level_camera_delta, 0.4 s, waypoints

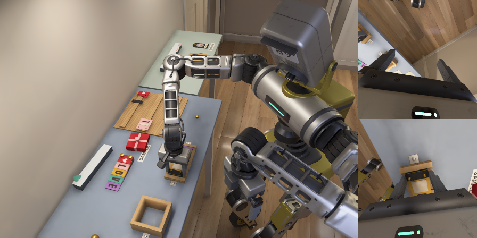R -58 916 682, 0 100 0, -96 0 29, 58. L 128 684 416, 0 100 0, 40 0 -92, 110. Base. Camera 952, -3 68 73, 100 5 0

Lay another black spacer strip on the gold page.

R500500500500501500515 B500500500
